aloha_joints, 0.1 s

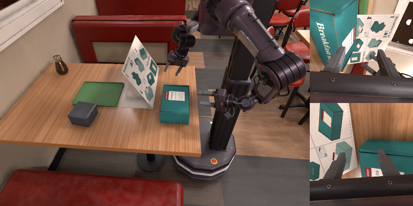R joints 7 19 -63 117 -64 -95 36, 263 16 167, 38 2 -93, -93 -4 -38, 60. L joints -57 50 -56 97 73 38 -47, 93 228 163, 92 -31 -25, 26 2 96, 60. Torso joints 864. Base. Camera 186 971 835, 14 -71 -69, -99 -15 -4
[-0.989, 0.871, -0.983, 1.692, 1.268, 0.668, -0.815, 0.55, 0.126, 0.329, -1.102, 2.034, -1.120, -1.661, 0.636, 0.55, 0.864, 0.000, 0.000, 0.000]

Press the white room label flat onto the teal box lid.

done
